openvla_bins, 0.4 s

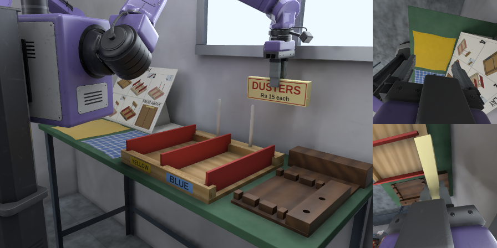R 277 -127 917, 2 96 27, 72 -20 67, 23. L -486 -253 1354, -2 97 25, 73 -16 66, 94. Base. Camera 349, 2 -97 -25

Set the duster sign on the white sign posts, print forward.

76 116 171 125 126 131 0 128 128 128 128 128 128 255 128 128 128
